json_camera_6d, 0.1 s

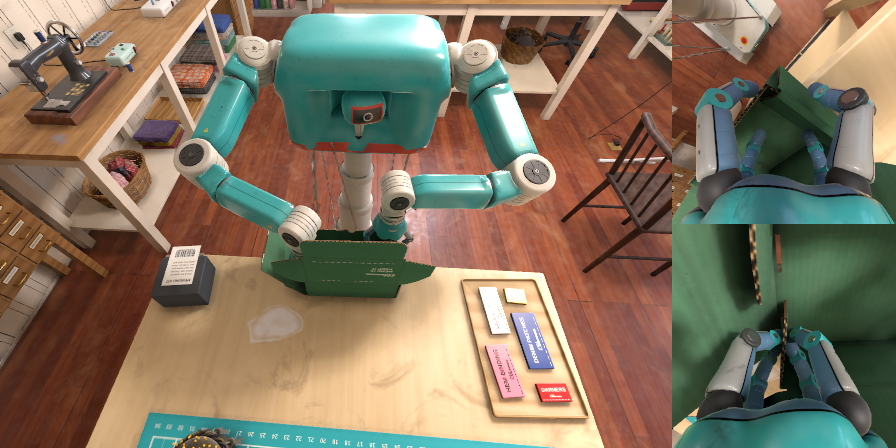R -69 130 811, 2 58 82, 64 62 -45, 0, tips 0 -7 122, 7 0 123, 0 6 121, -9 0 122. L 136 55 836, 2 59 81, 99 8 -9, 70, tips 0 42 123, 43 0 123, 0 -41 123, -42 0 123. Base. Camera 1683, -2 -58 -81
{"right": {"position": [-0.069, 0.130, 0.811], "rotation": [0.764, -0.536, 0.359, 0.645, 0.615, -0.454], "gripper": 0.000, "thumb": [0.000, -0.007, 0.122], "index": [0.007, 0.000, 0.123], "middle": [0.000, 0.006, 0.121], "ring": [-0.009, 0.000, 0.122]}, "left": {"position": [0.136, 0.055, 0.836], "rotation": [0.120, -0.806, 0.579, 0.993, 0.084, -0.088], "gripper": 0.070, "thumb": [0.000, 0.042, 0.123], "index": [0.043, 0.000, 0.123], "middle": [0.000, -0.041, 0.123], "ring": [-0.042, 0.000, 0.123]}, "base": [0.000, 0.000, 0.000]}

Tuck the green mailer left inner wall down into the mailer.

{"right": {"position": [-0.068, 0.135, 0.823], "rotation": [0.759, -0.549, 0.349, 0.650, 0.624, -0.433], "gripper": 0.000, "thumb": [0.000, 0.020, 0.099], "index": [-0.032, 0.000, 0.081], "middle": [0.000, -0.030, 0.084], "ring": [0.030, 0.000, 0.083]}, "left": {"position": [0.137, 0.057, 0.838], "rotation": [0.111, -0.812, 0.573, 0.994, 0.079, -0.080], "gripper": 0.070, "thumb": [0.000, 0.042, 0.123], "index": [0.041, 0.000, 0.123], "middle": [0.000, -0.042, 0.123], "ring": [-0.041, 0.000, 0.124]}, "base": [0.000, 0.000, 0.000]}
